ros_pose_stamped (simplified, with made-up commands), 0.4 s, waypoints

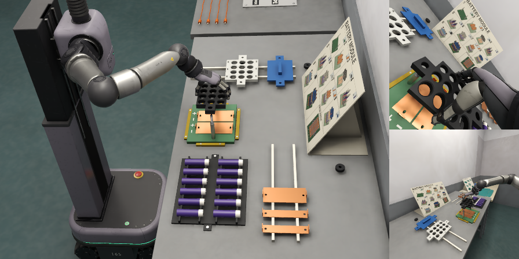R 506 -155 136, 0 2 -100, 100 0 0, 81, tips 13 -15 101, 18 94 102, 3 91 104, -10 92 101. Base. Camera 688 -1571 1263, -14 73 -67, 99 10 -9
pose: {position: {x: 0.5057, y: -0.1551, z: 0.1360}, orientation: {x: -0.708, y: -0.706, z: -0.010, w: 0.006}}
gripper: {position: 0.0806}
thumb: {thumb_x: 0.0125, thumb_y: -0.0146, thumb_z: 0.1009}
index: {index_x: 0.0180, index_y: 0.0938, index_z: 0.1022}
middle: {middle_x: 0.0034, middle_y: 0.0914, middle_z: 0.1045}
ring: {ring_x: -0.0101, ring_y: 0.0919, ring_z: 0.1014}
base: {forward: 0.0000, left: 0.0000, turn_left: 0.000}

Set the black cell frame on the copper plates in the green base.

pose: {position: {x: 0.5067, y: -0.1570, z: 0.1172}, orientation: {x: -0.706, y: -0.706, z: -0.045, w: 0.032}}
gripper: {position: 0.0795}
thumb: {thumb_x: 0.0124, thumb_y: 0.0005, thumb_z: 0.1040}
index: {index_x: 0.0168, index_y: 0.0807, index_z: 0.1063}
middle: {middle_x: 0.0038, middle_y: 0.0847, middle_z: 0.1058}
ring: {ring_x: -0.0097, ring_y: 0.0888, ring_z: 0.1024}
base: {forward: 0.0000, left: 0.0001, turn_left: 0.000}
